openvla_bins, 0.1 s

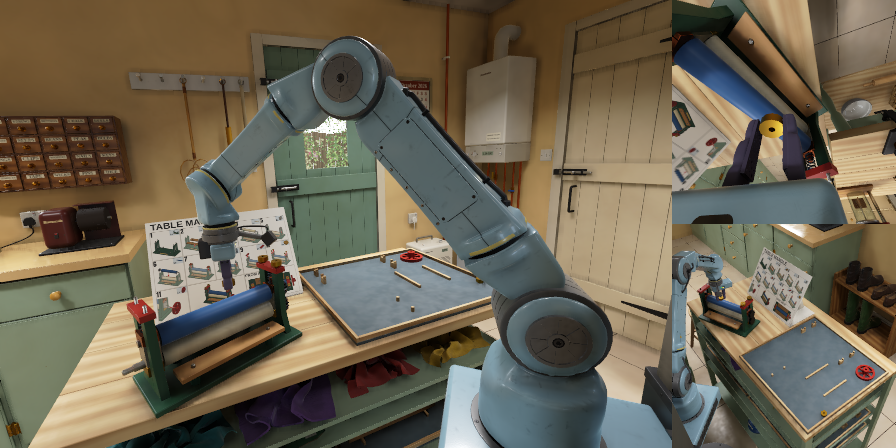R -218 118 635, 6 98 21, 30 18 -94, 24. Base. Camera 1291, -6 -98 -21

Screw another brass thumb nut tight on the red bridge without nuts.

107 126 120 127 118 125 1 128 128 128
